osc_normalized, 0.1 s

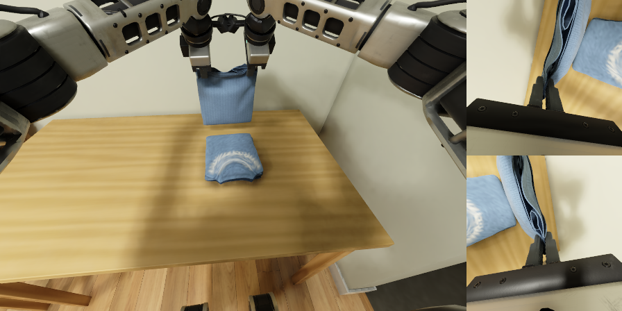R 662 -128 1077, 57 -1 -82, 82 -2 57, 7. L 665 12 1076, 57 -1 -82, -82 1 -57, 7. Base. Head -7 45. Camera 121 -10 1252, 71 -9 -70, -12 -99 0

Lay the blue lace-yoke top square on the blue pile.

[0.021, -0.008, -0.038, 0.004, -0.009, -0.001, 0.87, 0.022, -0.008, -0.036, 0.011, -0.027, 0.004, 0.87, 0.000, 0.000, 0.000, 0.000, 0.000]
